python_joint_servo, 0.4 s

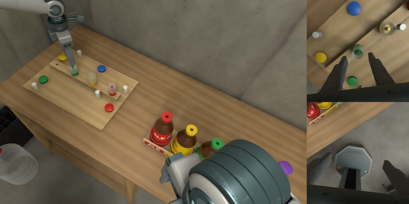R joints 104 18 -80 117 -72 96 -79, 442 -4 388, 0 0 -100, 0 -100 0, 128. L joints 70 105 -92 99 92 -68 2, 300 735 139, 0 -1 -100, 16 -99 1, 52. Torso joints 803. Base. Camera 334 -5 848, 28 48 -83, 92 -37 10
right.servo_j([1.809, 0.312, -1.401, 2.045, -1.257, 1.677, -1.372])
right.gripper.move(0.128)
left.servo_j([1.225, 1.841, -1.610, 1.722, 1.613, -1.187, 0.028])
left.gripper.move(0.052)
torso.move(0.803)
base.move(0.000, 0.000, 0.000)

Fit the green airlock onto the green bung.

right.servo_j([1.809, 0.311, -1.401, 2.046, -1.256, 1.677, -1.371])
left.servo_j([1.213, 1.834, -1.631, 1.718, 1.605, -1.153, 0.033])
